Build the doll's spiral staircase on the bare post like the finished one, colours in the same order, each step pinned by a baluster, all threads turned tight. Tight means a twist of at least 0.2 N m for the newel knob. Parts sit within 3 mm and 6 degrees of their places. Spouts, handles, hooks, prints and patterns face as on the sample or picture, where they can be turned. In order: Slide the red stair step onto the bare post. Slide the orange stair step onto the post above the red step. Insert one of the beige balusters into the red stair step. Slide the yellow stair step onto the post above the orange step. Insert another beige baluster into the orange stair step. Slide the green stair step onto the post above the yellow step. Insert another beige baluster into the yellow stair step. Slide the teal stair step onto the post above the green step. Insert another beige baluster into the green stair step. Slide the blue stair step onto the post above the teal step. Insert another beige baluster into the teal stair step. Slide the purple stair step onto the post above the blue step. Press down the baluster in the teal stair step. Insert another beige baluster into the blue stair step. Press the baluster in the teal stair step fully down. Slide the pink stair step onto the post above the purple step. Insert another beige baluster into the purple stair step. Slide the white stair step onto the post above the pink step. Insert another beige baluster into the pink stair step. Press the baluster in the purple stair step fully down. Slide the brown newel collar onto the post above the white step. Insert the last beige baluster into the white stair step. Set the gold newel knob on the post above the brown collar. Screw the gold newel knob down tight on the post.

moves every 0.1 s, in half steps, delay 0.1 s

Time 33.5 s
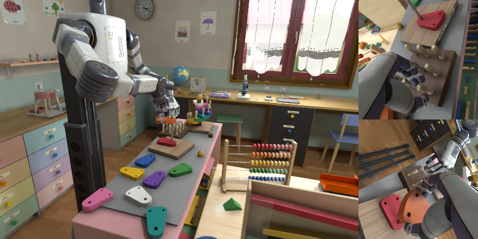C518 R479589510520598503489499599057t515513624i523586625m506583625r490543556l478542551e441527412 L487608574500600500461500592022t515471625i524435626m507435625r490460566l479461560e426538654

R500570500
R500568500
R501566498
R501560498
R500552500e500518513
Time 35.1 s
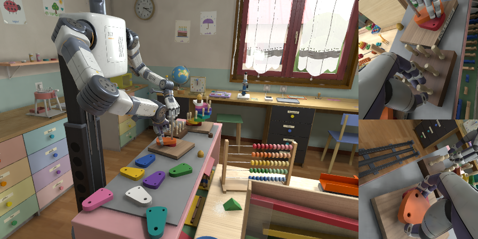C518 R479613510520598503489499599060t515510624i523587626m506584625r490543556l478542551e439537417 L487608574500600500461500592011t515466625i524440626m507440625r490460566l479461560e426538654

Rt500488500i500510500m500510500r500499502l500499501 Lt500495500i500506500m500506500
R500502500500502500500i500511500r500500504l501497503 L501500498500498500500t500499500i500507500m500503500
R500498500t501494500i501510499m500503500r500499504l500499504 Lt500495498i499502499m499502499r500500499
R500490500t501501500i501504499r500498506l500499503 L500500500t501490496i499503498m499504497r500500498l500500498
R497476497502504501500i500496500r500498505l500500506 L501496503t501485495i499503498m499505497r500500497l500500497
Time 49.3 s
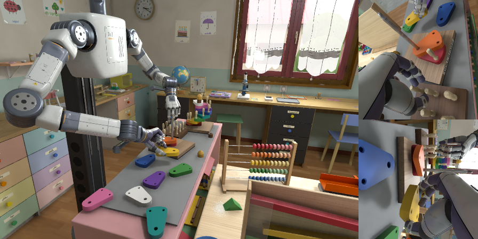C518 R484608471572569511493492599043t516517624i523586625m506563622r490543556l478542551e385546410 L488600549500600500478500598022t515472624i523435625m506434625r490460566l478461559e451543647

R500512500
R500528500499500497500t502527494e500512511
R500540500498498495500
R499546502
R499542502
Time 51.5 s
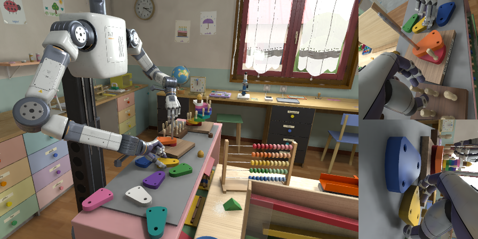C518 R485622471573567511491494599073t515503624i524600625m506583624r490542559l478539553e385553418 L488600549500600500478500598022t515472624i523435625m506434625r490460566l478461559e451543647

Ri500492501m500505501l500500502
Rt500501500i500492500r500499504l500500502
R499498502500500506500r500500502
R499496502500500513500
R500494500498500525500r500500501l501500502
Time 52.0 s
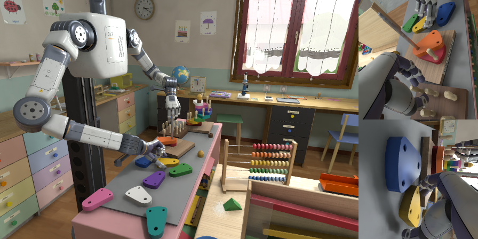C518 R484622472571569511490495599074t515502624i523591625m506591625r490540565l478539557e387552416 L488600549500600500478500598022t515472624i523435625m506434625r490460566l478461559e451543647

R499496502495502538500
R501496503492502552500
R501500504491502561500l500500501
R501502503490502558500
R501504503493502550500
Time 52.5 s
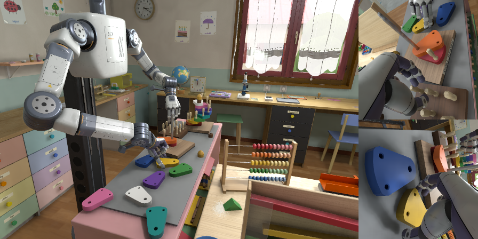C518 R483622472539592505493498600074t515502624i523591625m506591626r490540566l479539559e404548412 L488600549500600500478500598022t515472624i523435625m506434625r490460566l478461559e451543647

R499506502496502535500
R499504502496502522500
R499502502
R499502502
hold
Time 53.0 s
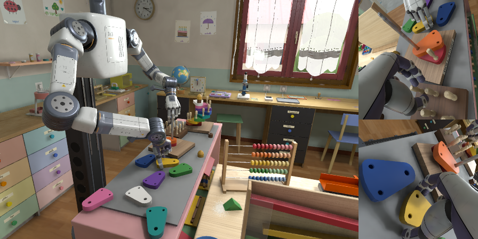C518 R482623472517598501494500600074t515502624i523591625m506591626r490540566l479539559e410549414 L488600549500600500478500598022t515472624i523435625m506434625r490460566l478461559e451543647

hold
Rt500507500i501495500m500495500
R500502500500498500500
Ri500495500m500495500
Rt500506500i500494500m500495499
Rt500505500m500495499
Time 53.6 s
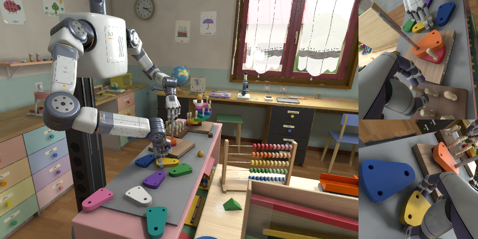C518 R482623472517598501493500600063t515509624i523588625m506585625r490540566l479539559e410549414 L488600549500600500478500598022t515472624i523435625m506434625r490460566l478461559e451543647

R501502498500498500500t500501500i500494500m500495500
Rt500506500i500496500m500498500
R501502498498498499500t501520498i500490500m500492499r500500498l500500498
Rt502533494i499484499m500486497r500500497l501500497
Rt503536493i499481499m500483496
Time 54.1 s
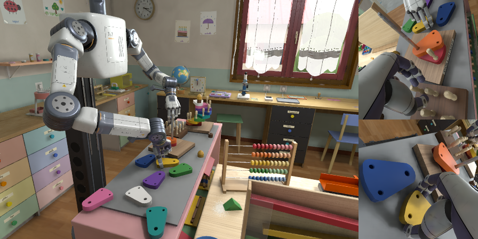C518 R482623472517598502492500600059t515512624i523587625m506584625r490540564l478539558e411549414 L488600549500600500478500598022t515472624i523435625m506434625r490460566l478461559e451543647

Rt502535492i499479498m500481495r500500497l501501497
R501496498r500500497
R500472500499498502500l501501498
R499442502499492502500r500500497l500500498
R502410505499482502500e518464474
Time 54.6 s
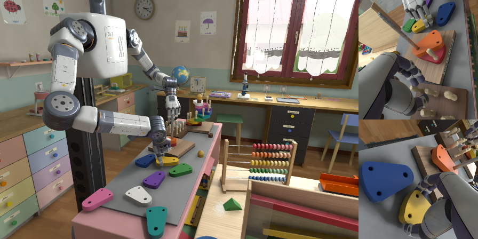C518 R482618472517599502490500599058t515512624i524586625m507583625r490540560l479540554e411547412 L488600549500600500478500598022t515472624i523435625m506434625r490460566l478461559e451543647

R500388511499472502500m499482496r500501497l500500498e530460475
R503372522499464502500e545460482
R503366533499460504500
R503366546499458504500t504535492r500501498l500501499
R502372558499456504500 L500500500
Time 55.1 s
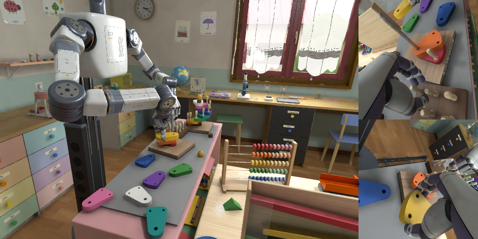C518 R482586479514599505460501592058t515512624i524586625m507583625r490541557l479540552e423538409 L488600549500600500478500598022t515472624i523435625m506434625r490460566l478461559e451543647

R503388573499458502500
R504408584501462503500
R503440582501470503500t503536491r499501499l500501499
R502468573501480503500
R500496553499488502500
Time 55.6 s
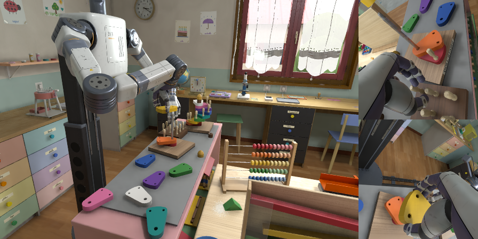C518 R483566498510599509435500576058t516512625i524586625m507583625r490542556l478542551e443535420 L488600549500600500478500598022t515472624i523435625m506434625r490460566l478461559e451543647

R500510536
R500516517
R500512506
R500508500
hold
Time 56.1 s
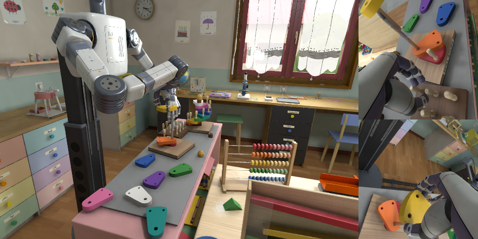C518 R483569503509599509433500574058t516512625i524586625m507583625r490543556l478542550e446537424 L488600549500600500478500598022t515472624i523435625m506434625r490460566l478461559e451543647

hold
hold
R500502500501498498500 L500506500
R500506500 L500514500
R500514500501496498500 L500528500
R500520500 L500538500
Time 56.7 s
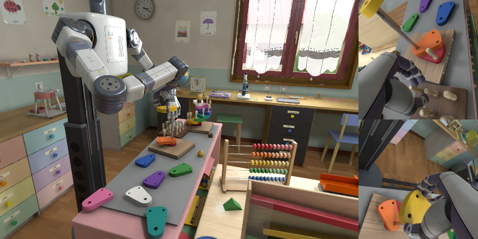C518 R483570503510599509432500574058t516512625i524586625m507583625r490543556l478542550e445538424 L488602549500600500478500598022t515472624i523435625m506434625r490460566l478461559e450544646

R500526500 L500536500
R500528500 L500522500
R500522500 L500510500
R500514500501500498500
hold
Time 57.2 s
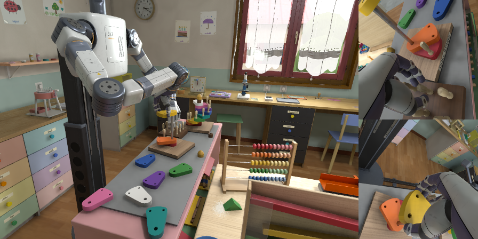C518 R483576503510599509432500573058t516512625i524586625m507583625r490543556l478542550e444540424 L488608549500600500478500598022t515472624i523435625m506434625r490460566l478461559e449546645

hold
hold
R500504500
R500514500
R500532500
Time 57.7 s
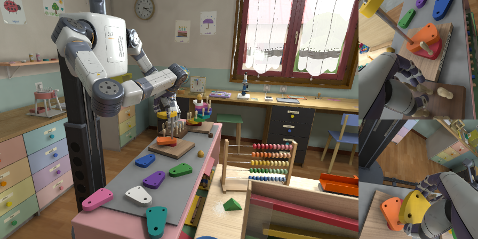C518 R483578503511599509432501573058t516512625i524586625m507583625r490543556l478542550e443540424 L488608549500600500478500598022t515472624i523435625m506434625r490460566l478461559e449546645

R500550500
R500564500
R500572500e489518507
R500574500
R500572500
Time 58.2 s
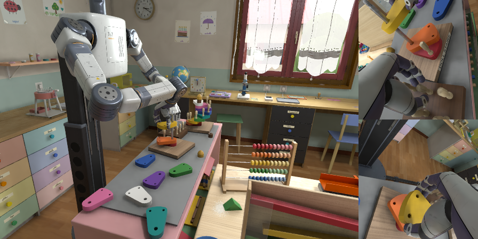C518 R483594503511599509432501573058t516512625i524586625m507583625r490543556l478542550e441545426 L488608549500600500478500598022t515472624i523435625m506434625r490460566l478461559e449546645

R499564502
R499556502
R500546500
R500536500
R500524500
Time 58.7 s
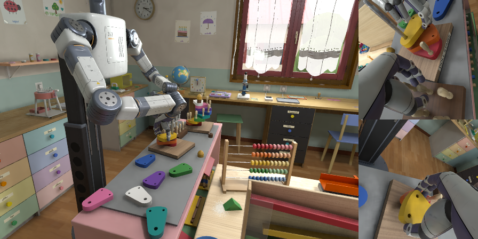C518 R483608503511599509432501573058t516512625i524586625m507583625r490543556l478542550e438549429 L488608549500600500478500598022t515472624i523435625m506434625r490460566l478461559e449546645

R500512500
R500504500
hold
hold
R500500500t501518498i499490500m500491499 Lt500496500i500504500m500505500
Rt501500500i500499500m500499500
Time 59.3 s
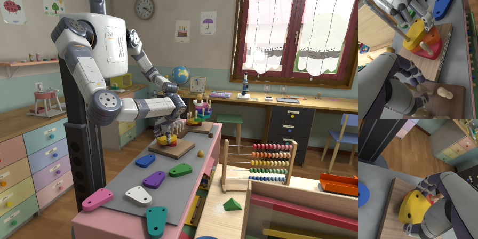C518 R483609503511599510432501573058t516512625i524586625m507583625r490543556l478542550e438550430 L488608549500600500478500598021t515471624i523435625m506435625r490460566l478461559e449546645

R500500500500502500500t500498500i500502500m500502500 L500500500500502500500t500496500i500504500m500505500
Rt500496500i500504500m500504500 Lt500496500i500504500m500505500
Rt500489499i500510500m500510500r500499502l500499501 Lt500496500i500504500m500505500
Rm500509500r500498506l501498505 Lt500496500i500504500m500505500
R500496500t499495500i500502500m500504500l500499504 L500494500t500496500i500505500m500505500
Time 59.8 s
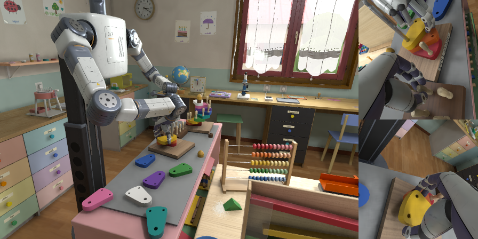C518 R483609503511599509432501574077t516501624i524595625m507592625r490541558l478541552e438550430 L488608549500600500479500598008t515465624i523442625m506443626r490460566l478461559e449546645

R501490498i500496500r501498504l501499506 L500486500t500500499i500501500m500501500
R502476494499500502500t499502500r500500505 L500470500t500496498i500501499m500502498
R505462487t500502500m500499500l501499504 L498454499500502500500t501491497i499503498m500503497r500500497l501500498
R517458466499502504500 L487444493498506499500t501488496i499504498m500504497
R528462440496504505500r500500502 L474442484498512499500t501489497i499505498m500504498r500500497l501499497
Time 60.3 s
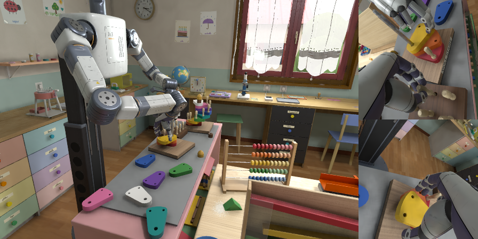C518 R484602500510599509433500574075t515502624i524592625m507592625r490540565l479539559e439547427 L487599549500600500481500598005t515464624i524442625m506445624r490460564l479461558e451543647

R542478411494506511500 L449450469498524499500r500500497
R552494389492508512500 L433460455498534499500t501491498r500500497l500500498
R559514377489510513500 L435474438497536501500r500500497l500500498
R561528377489510513500 L452484427497536501500r500500497l500500498
R554546390489508513500 L478496413497536501500
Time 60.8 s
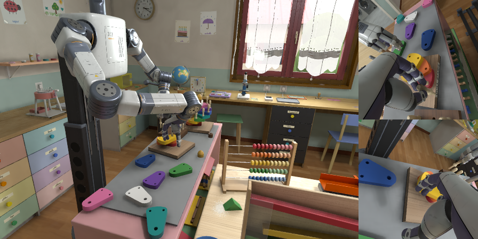C518 R497602472500600501438499579075t515502624i524592625m507592625r490540566l479539559e443540424 L474590536500600498507502600005t516463624i524442625m506445625r490460560l479460554e456548639

R546558408490506509500 L501504407497536501500t500491497r500499497l500499498
R529562436494504506500 L518510415497530501500
R517556464496502505500 L522512433498522499500
R507538486 L514512460r499499499l500499498
R503520497 L504508482
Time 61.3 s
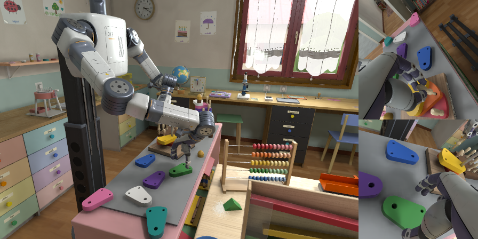C518 R504616457493600497441498581074t515502624i524592625m507592625r490540566l479539559e451540432 L476593517499600497530503595005t515463624i524442625m506445625r490459557l478459552e467557619

R499506502 L501504496
L500502500r500498499
hold
hold
hold
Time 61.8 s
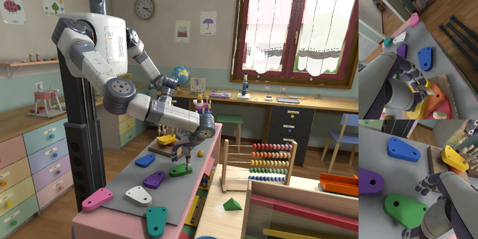C518 R504617458494600497441499581075t515502624i524592625m507592625r490540566l479539559e451540432 L476593517499600496529504595005t515463624i524442625m506445625r490457556l478458551e467558619

R500506500t500503500i500498500m500499500
R500512500498500499500t500508501i500496501m500497500r500500498l500500499 L502504501502500501500
R500526500t500502500i500498500m500499500r500500499l500500501 L503506499506500502500
R500534500t500506500i500497500m500497500l500500499 L503508497507500505500
R500530500t500500499i500501500m500499500r500500501l500500501 L501508498505500504500
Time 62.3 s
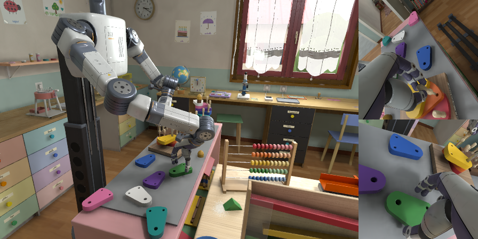C518 R504621457494600496441500581067t515507625i524588625m507590625r490540565l478539559e452542435 L477594517498600499529501596005t515463624i524442625m506445625r490457556l478458551e468558617

R500518500t500506500i500498500m500496500r500500499l500500499 L500512500
R500508500t500497500i500499500m500499500r500500501l500500501 L499514502
Rt500497500i500499500 L500516500
L500520500
Rl501500500 L500522500
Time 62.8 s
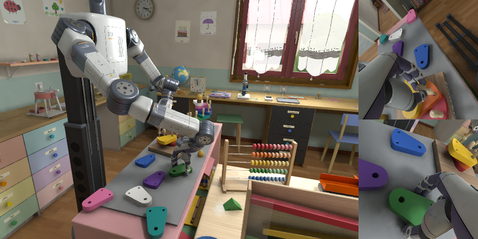C518 R504623458494600496441500581066t515506624i524588626m507587625r490540566l478539560e452542437 L477597517497600500529501596004t515463624i524442625m506445624r490457556l478458551e467558617

L500520500i499506498m500502500
L502514501
Rm499500500 Lt502491497i498508497m500499501
hold
Lt502495498i498506498
